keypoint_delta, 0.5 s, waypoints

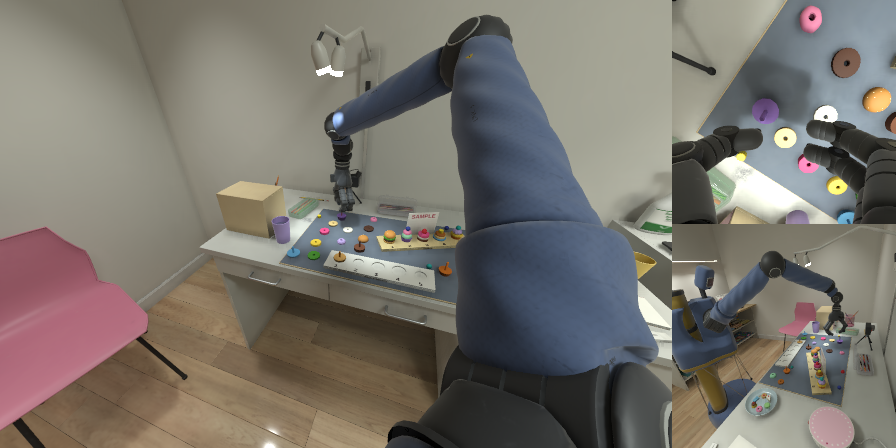R 24 451 882, -1 100 -2, 30 -1 -95, 46, tips 0 -35 158, 15 34 160, -15 34 160. Base. Head -37 31. Camera 535, 0 52 85, 100 0 0

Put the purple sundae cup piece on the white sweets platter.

R502511531496498508503500501t500500500i500500500m500500500 B500500500 E501501
